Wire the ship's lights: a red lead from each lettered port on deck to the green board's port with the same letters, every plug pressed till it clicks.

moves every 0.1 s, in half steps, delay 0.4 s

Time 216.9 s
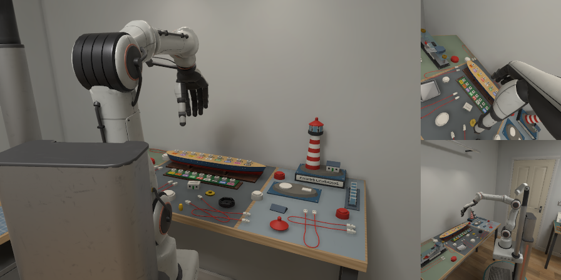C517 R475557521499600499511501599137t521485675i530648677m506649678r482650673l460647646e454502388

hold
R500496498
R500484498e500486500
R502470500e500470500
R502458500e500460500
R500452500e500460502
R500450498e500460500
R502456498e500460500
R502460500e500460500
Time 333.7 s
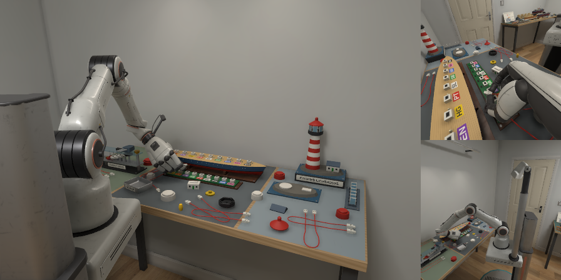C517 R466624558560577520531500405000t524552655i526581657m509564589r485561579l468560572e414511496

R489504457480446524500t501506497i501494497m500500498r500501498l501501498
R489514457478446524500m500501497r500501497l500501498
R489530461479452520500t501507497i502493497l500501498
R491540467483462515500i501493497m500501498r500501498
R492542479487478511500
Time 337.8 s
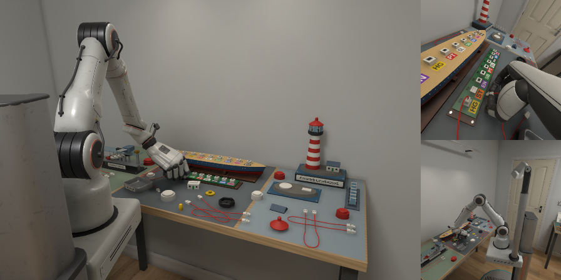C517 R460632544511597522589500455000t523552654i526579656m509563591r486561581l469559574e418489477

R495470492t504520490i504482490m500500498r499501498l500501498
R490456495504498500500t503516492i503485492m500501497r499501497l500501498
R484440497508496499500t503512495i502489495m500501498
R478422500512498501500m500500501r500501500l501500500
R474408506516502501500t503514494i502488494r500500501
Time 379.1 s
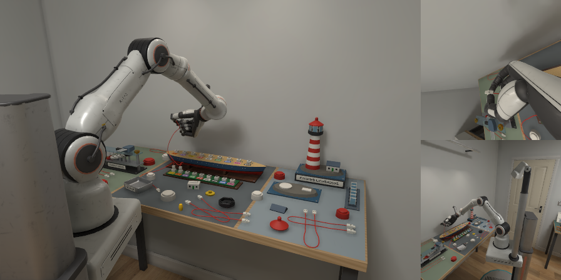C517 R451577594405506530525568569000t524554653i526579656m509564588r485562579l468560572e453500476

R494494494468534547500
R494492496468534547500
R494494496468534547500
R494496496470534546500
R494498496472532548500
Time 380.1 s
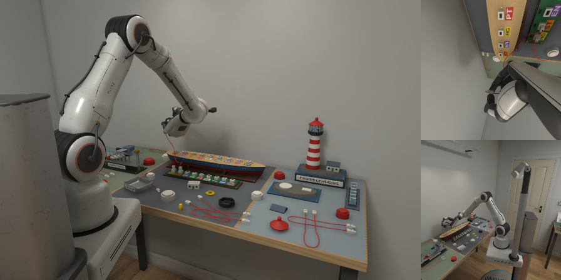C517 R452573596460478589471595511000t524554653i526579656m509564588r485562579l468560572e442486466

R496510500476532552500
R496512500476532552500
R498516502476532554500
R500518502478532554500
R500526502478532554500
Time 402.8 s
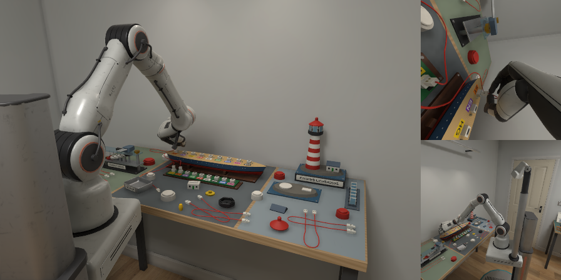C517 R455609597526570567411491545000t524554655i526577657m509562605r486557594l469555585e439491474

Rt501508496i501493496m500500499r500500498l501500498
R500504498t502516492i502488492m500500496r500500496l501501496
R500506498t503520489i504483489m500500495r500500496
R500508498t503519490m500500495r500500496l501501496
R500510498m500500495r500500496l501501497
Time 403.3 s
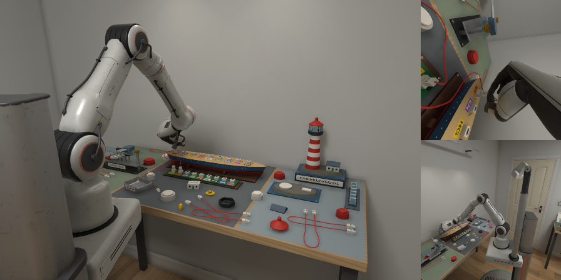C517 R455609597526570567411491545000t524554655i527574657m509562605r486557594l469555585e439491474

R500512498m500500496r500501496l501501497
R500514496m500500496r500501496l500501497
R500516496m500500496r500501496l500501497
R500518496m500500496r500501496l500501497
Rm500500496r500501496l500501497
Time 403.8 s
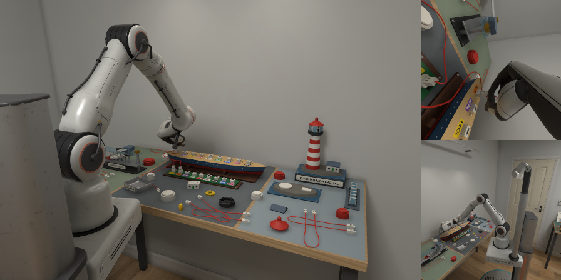C517 R455609597526570567411490544000t524557654i527574656m509562597r486557587l470557579e439491474

R500518498
Rm500502498r499502498l500501498
hold
R500518496
hold
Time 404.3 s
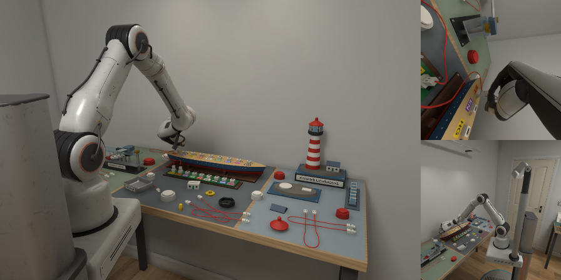C517 R455609597526570567411490544000t524557654i527574656m510562591r486559581l469559574e440491474

R500518498
R500520498
R500522498
R500526498
R500528496
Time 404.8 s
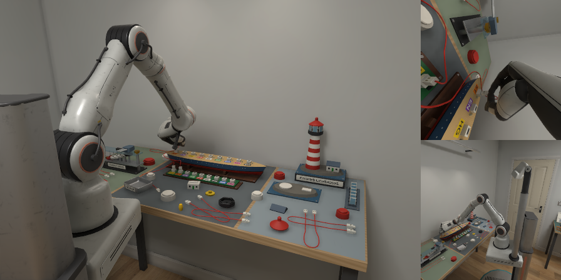C517 R455609597526570567411490544000t524557654i527574656m510564589r485560580l469560572e440492475

R498530496
hold
hold
R500530498
R498532498
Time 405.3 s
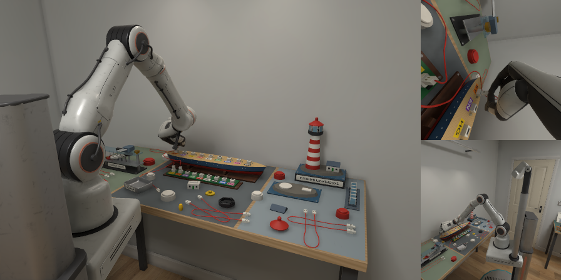C517 R455609597526570567411490544000t524557654i527574656m510564589r485560580l469560572e440492475

R498534498
hold
hold
R498518498t503515492i503486492m499500501l501499501
R498504498t502505496i501496496m499501504r500500504l501498505
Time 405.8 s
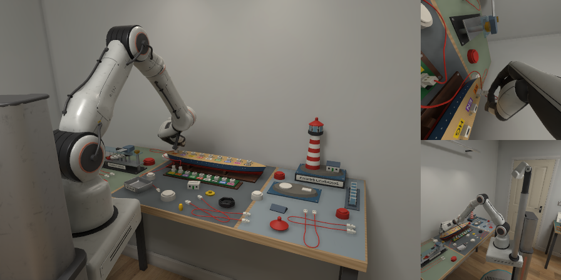C517 R455609597526570567411490544000t524557654i527574656m510564589r485560580l469560572e440492475

R500502498t501494500i499508500m500498508r500498506l501497509
R500500500t500490501i498512501m500498513r500498507l501497509
Rt500489502i498512502
R500498498t500494501i499506501m500500507r500500503l501499504
R500498496t500499500m500500503r500500503
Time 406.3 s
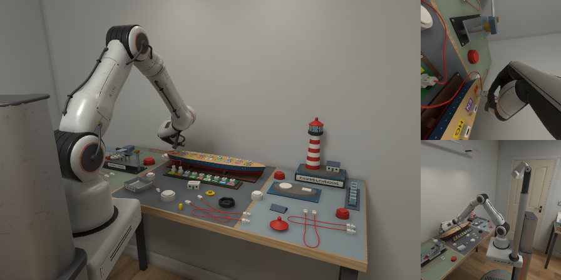C517 R455609597526570566411491544000t524557654i527575655m509564592r486560583l469558576e440492475

R500498494502500500500i500499500r500500503
R500498494r500500503
R500498494r500499502
Rr500499502
hold
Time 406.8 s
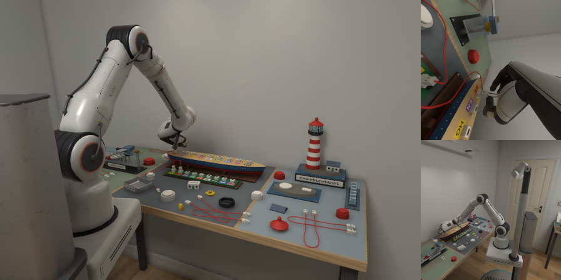C517 R455609597526570567411491544007t524547655i525587657m509562605r486558591l470555584e440492475

hold
R498498498t500505500i501494500
hold
Rt500504500i501494500
Rt500503500i500494500
Rt500503500i500494500
Rt500503500i501494499
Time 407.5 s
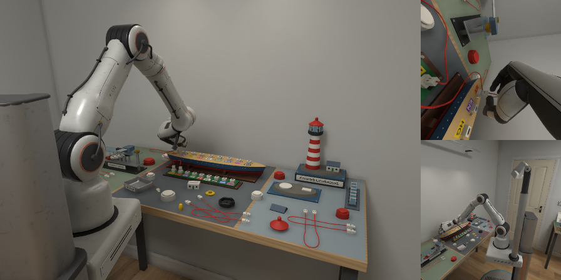C517 R455609597526570567411490544004t524548655i525585657m509562605r486557594l470555585e439491474

Rt500504500i501494499
Rt500504500i501494499
Rt501503498i501496498
Rt501511494i502489493m500500496r500500497l500501497
Rt502518490i503483489m500499495r500500496l501500496
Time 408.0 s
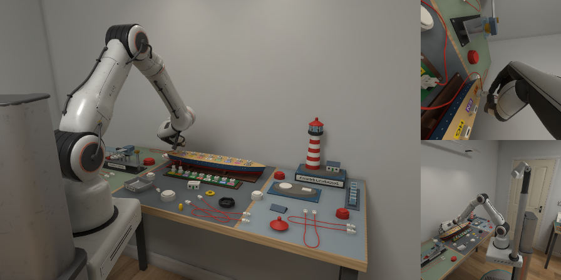C517 R455609597526570567411490544000t524554655i526576658m509562605r486557594l470555585e439491474

Rt503519489i504482488m500500495r500500496l501501496
Rm500500495r500500496l501501496
R500506496m500500496r500500496l501501496
R500508498m500500496r500501496
R500510498m500500496r500501496l500501497
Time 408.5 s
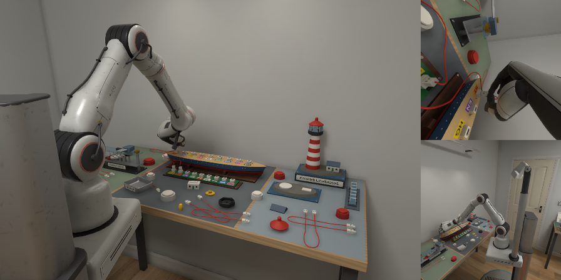C517 R455609597526570567411490544000t524556655i527574657m509562602r486557591l470556582e439491474

R500512496m500500496r500501496l500501497
R500514496m500500496r500501496l500501497
R500516496m500501496l500501497
R500518498r499502498
Rt503518490m500502498l500501499
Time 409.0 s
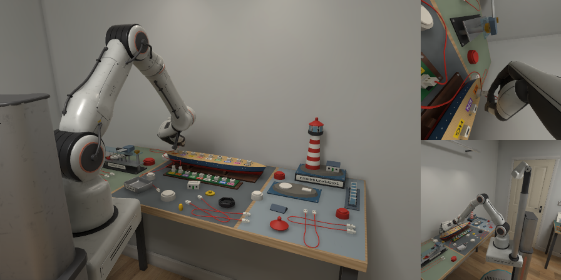C517 R455609597526569567411490544000t524557655i527573657m510562595r486558585l470557577e439491474

R500518496r499502499
hold
hold
R500518498
hold
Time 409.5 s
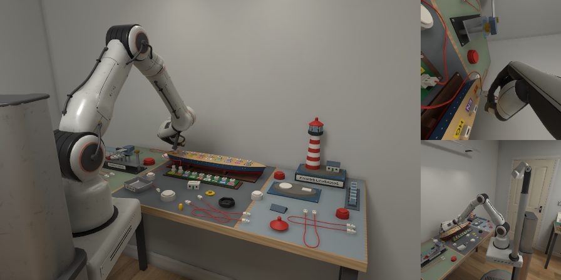C517 R455609597526569567411490544000t524557654i527573656m510563589r486560580l469559573e440492475

R500522498
R500524496
R500526496
R500528496
hold
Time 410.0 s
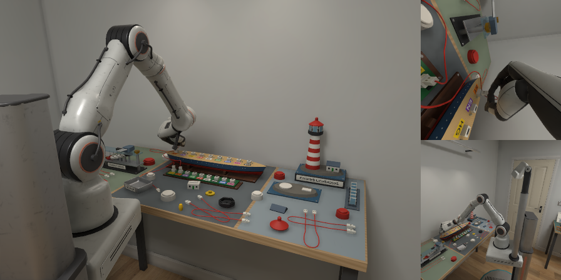C517 R455609597526569567411490544000t524557654i527573657m510564589r485561580l469559573e440492475

hold
hold
R498524498
hold
hold
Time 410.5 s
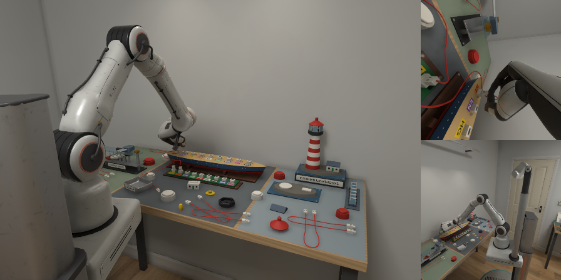C517 R455610597526569567411490544000t524557654i527573656m510564589r485561580l469559573e440492475

R498526498
hold
R498528498
hold
hold
R498530498
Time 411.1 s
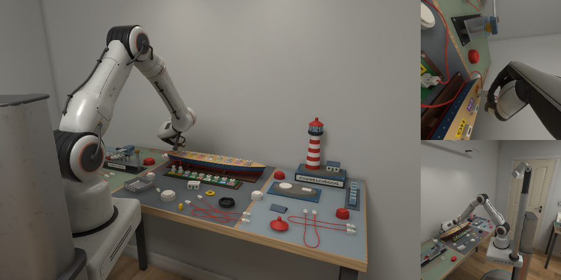C517 R455610597526569567411490544000t524556654i527573656m510564589r485561580l469559573e440492475

hold
R498532498
hold
hold
hold
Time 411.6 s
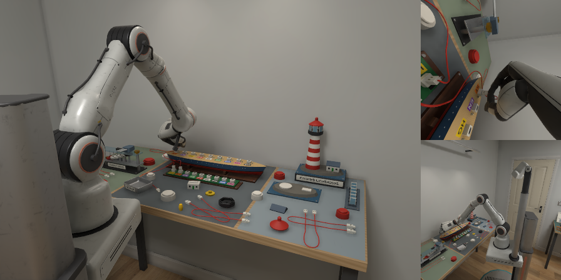C517 R455610597526569567411490544000t524556654i527573656m510564589r485561580l469559573e440492475

R498534498
Rr500501499
R500534498i503483491
hold
hold
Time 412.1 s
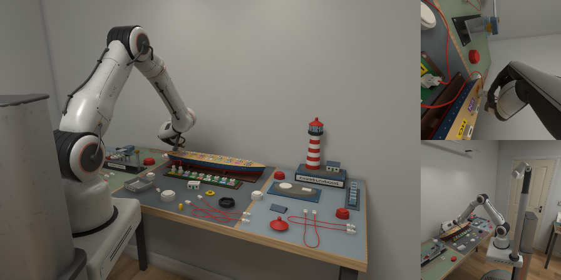C517 R455610597526569567411490544000t525557653i527573655m510564589r485561580l469559573e440492475

R500518496t502515493i503486492m500500501r500500501
R498504496t500503497i500499497m499498507r500497504l500500503
R500500500t500489500i498514500m499497509r500496510l501498506
R500498500t500484502i498518501m500499510r500497512l501496510
R500492496t500482504i498517502m500500506r500499508
R497486492t500492501i499507501l501499505
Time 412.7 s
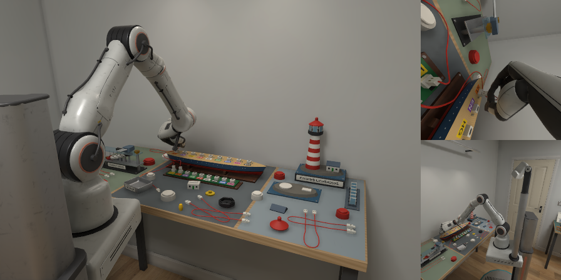C517 R455610596526570567411490544000t525557654i527573656m510564590r486561580l469559573e440492475

R497472490504500500500t500499499m500500505r500500502
R497454488506500498500
R495432484508500495500t500501500
R490416481509496491500
R488408473514488479500
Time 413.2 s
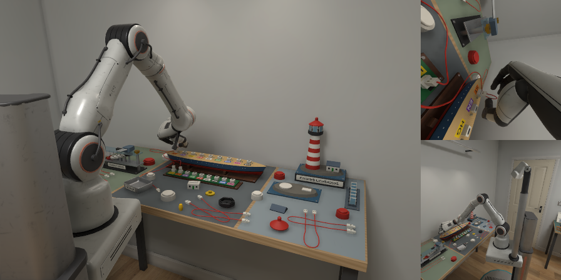C517 R455608596526570567411490544016t524540655i525592656m509562601r486557593l470555584e439491474

R488406471519480464500
R488430473521472454500
R488460479520466448500
R493482485520464444500
R495492486520464444500
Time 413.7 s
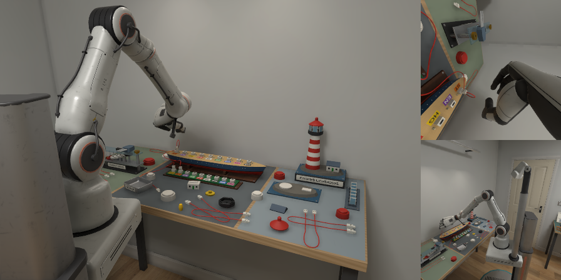C517 R453587591530558576408497538015t524541655i524593656m509562605r486557594l470556584e434481462

R495498488518464444500
R497500488518464446500
R499502490518464446500
R499504490520464446500
R499504492520464448500
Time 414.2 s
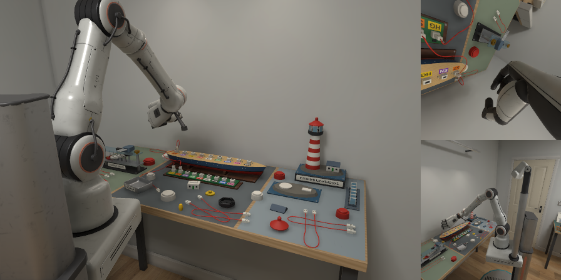C517 R450577587523527593409541511015t524541655i524593656m509562605r486557594l470556584e430476453

R499504492520464448500
R502504496520464448500
R502506496522462448500
R504508498522462448500
R504506500522464450500
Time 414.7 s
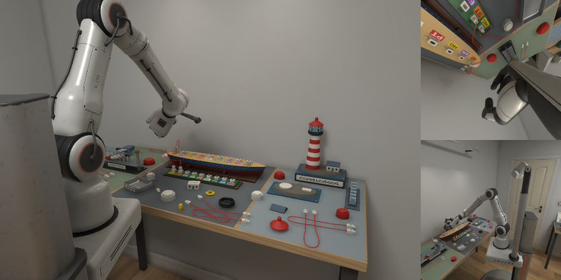C517 R448576586496504600441580495015t524541655i524593656m509562605r486557594l470556584e431476453

R504506502524462450500
R504508504524462450500
R504508504524462450500
R502506506524462452500
R503506508526462452500
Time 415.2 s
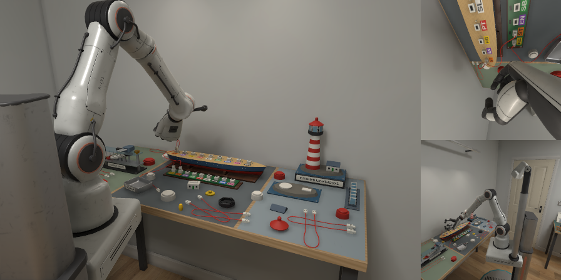C517 R447578585459494591487599501015t524541655i524593656m509562605r486557594l470556584e435478456

R503506510526462452500
R505506510526462452500
R503506510526462452500
R501506512527462454500
R501506514529462454500
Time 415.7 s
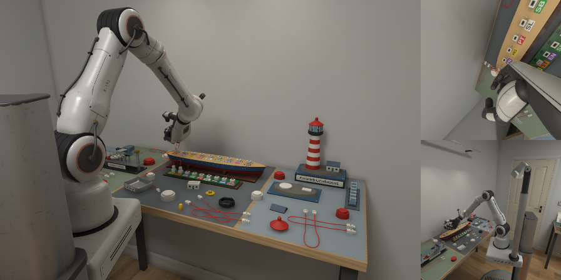C517 R446581586427502568529592528015t524541655i524593656m509562605r486557594l470556584e440482461

R501506514529462454500
R499506514529462454500
R499506516529462454500
R499506516529462454500
R499508516529462456500
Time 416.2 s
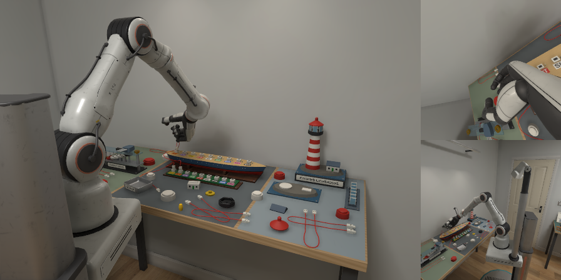C517 R446585589412526540547561564015t524541655i524593656m509562605r486557594l470556584e444488467

R497508516529460456500
R495508518530460454500
R495508518531460455500
R495510516529460456500
R495512518529460456500
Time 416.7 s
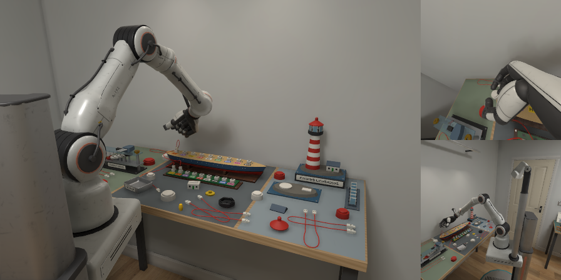C517 R446589592420557518535520591015t524541655i524593656m509562605r486557594l470556584e445492472

R493512519529460458500
R493514519529458458500
R496514520529458458500
R496518520529456458500
R494518521529456458500
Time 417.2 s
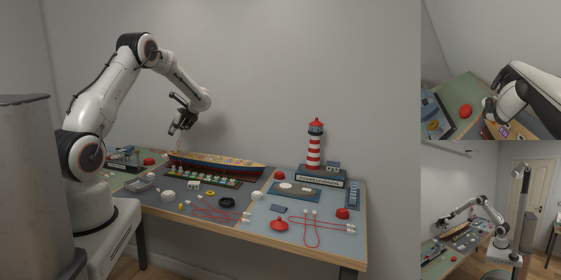C517 R447593598446583510497486599015t524541655i524593656m509562605r486557594l470556584e445497477

R493522519529456458500
R494524521529456460500
R494526521527456460500
R496530522529456460500
R498536522529454460500
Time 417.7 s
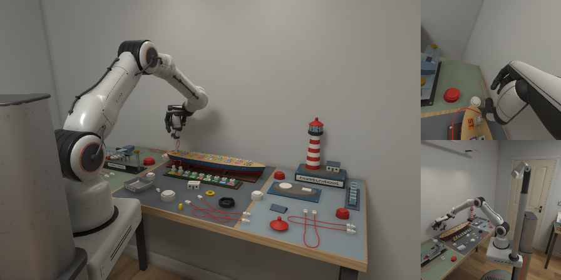C517 R447599604479596519448473581015t524541655i524593656m509562605r486557594l470556584e444502483

R496544524527452462500
R496550526525454464500
R498558526524460470500
R500562524516470479500
R501554516507484489500
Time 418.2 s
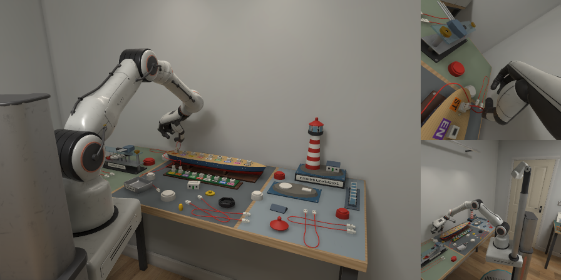C517 R447608612503591540411484543015t524541655i524593656m509562605r486557594l470556584e443508488

R501542508
R500522500
hold
hold
hold
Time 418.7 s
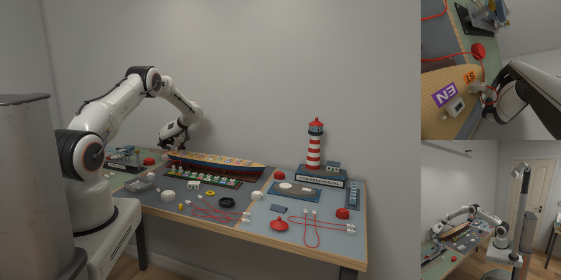C517 R447624619508583555401500514015t524541655i524593656m509562605r486557594l470556584e443521496

hold
hold
R500482500
R500468500
R500460502492498501500
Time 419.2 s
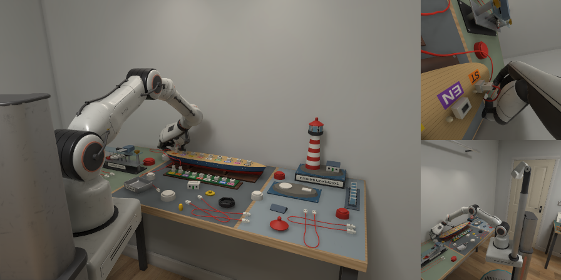C517 R447626619508583555401500515015t524541655i524593656m509562605r486557594l470556584e444523497

R500468504482498503500
R501494508478500504500
R500520506480502502500
R500532502486502499500
R502526500
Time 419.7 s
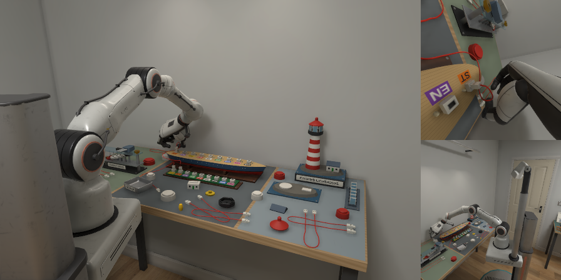C517 R447619620507585552401499514015t524541655i524593656m509562605r486557594l470556584e443522496

R502514498500500500500
hold
hold
R500514506
R499530514
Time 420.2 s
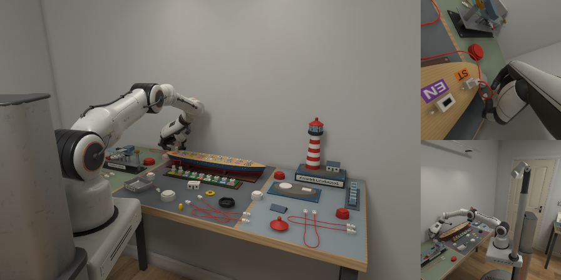C517 R448625620506592540401500514015t524541655i524593656m509562605r486557594l470556584e444535501

R499536516
R499526514
R500516504
R500508498
R500504496
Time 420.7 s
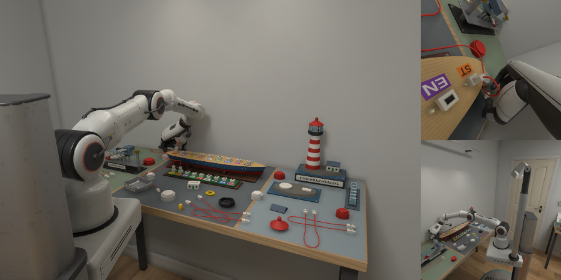C517 R447630623506592540401500514015t524541655i524593656m509562605r486557594l470556584e444541502

hold
Ri500499501
hold
hold
hold
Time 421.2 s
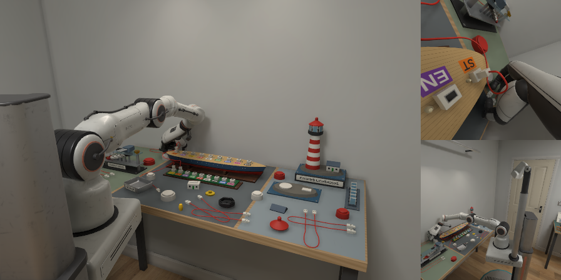C517 R448633624506591540401500515015t524541655i524592656m509562605r486557594l470556584e444549503

R502502498
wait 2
R500502496
Ri500500501
hold
Rt500502500i500497500
Rt500505500i501495500
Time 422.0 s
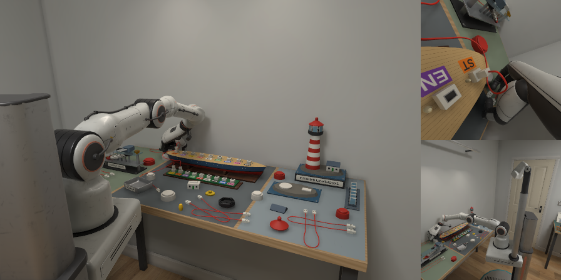C517 R447633624506591540401500514014t524541655i524592656m509562605r486557594l470556584e444549503

Ri501495500
Ri501495500
Rt500498500i499500500
Rt500501499i500497499m500500499r500500499
Rt501503498i501496498m500500496r500500496l500500497
Rm500499495l500500496
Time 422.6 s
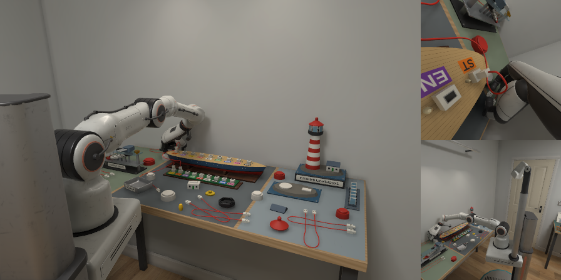C517 R447633624506591540401500515009t524545655i525588657m509562605r486557594l470556584e444549503

Rm500500495r500500496
Rm500500496r500501496l501501497
Rm500501497
Rm500501498r500501497l500501498
hold
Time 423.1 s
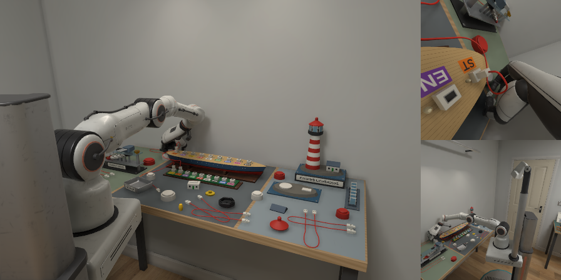C517 R447633624506591540401500515007t524545654i526586656m509561601r486557590l470556581e444549503

R500500496
hold
hold
Rt500504499i500495499m500500498r500501498l501500499
Rm500500497l501501498
Rt501505499m500501497r499501497l500501497
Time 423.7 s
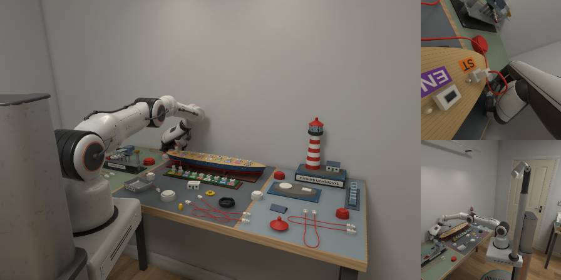C517 R447633624506591540401500514008t525545654i526586656m509562597r486558586l469557578e444548503

Rt501506498i501494498m500501497r499501497
Rt501507498i501493497m500501497l500501498
Rm500500497r500502498l500501498
hold
R500500498
Rm500501499r500501498l501500499
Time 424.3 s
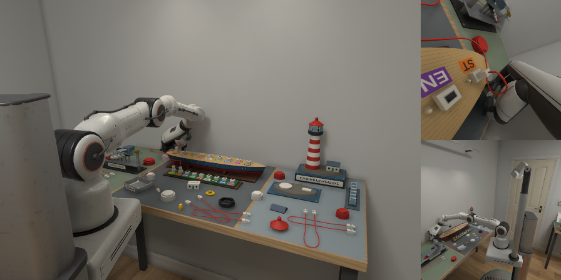C517 R447633624506591540401500514008t524545654i525586656m509563592r485559582l469558575e444548503

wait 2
R500492498
R500482498
R500468496t500506498i501495499
R500458496t500502499i500498500
R500468498t500500501i500500501m500499501r500500501l501500501
